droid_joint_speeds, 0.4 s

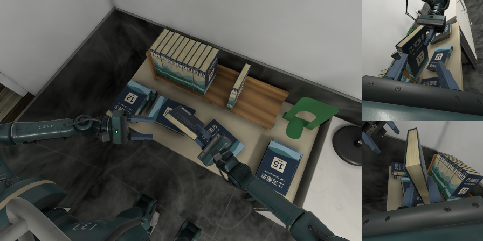R joints 90 38 -126 104 -101 -28 -31, 482 8 983, 34 93 -11, 82 -24 52, 22. L joints 35 79 -60 129 -22 10 -149, 404 144 1018, 48 -85 -22, -58 -12 -81, 62. Torso joints 417. Base. Camera 262 -112 1695, 30 24 -92, 49 -87 -7

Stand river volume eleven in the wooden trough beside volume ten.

[0.41, 0.20, -0.19, 0.21, -0.58, 0.42, -0.23, 1.00, 0.18, -0.07, -0.18, -0.03, -0.11, -0.01, 0.05, 0.44, 0.002, 0.000, 0.000, 0.000]
